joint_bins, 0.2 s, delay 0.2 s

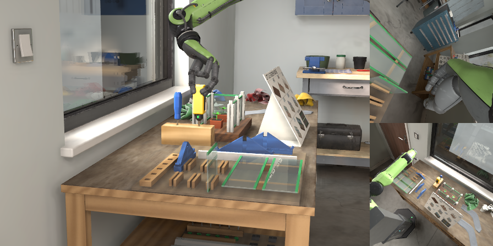R joints -49 99 48 73 20, 377 -626 273, 48 -9 -87, 18 98 -1, 15, tips 15 32 124, 24 62 125, 7 62 125, -10 40 66. Torso joints 824. Base. Camera 1686 -229 451, -93 -31 -19, -32 95 0

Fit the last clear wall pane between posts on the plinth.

125 130 134 131 117 42 128 128 128 128 128 128 128 128 128 128 128 128 132 128 128 128
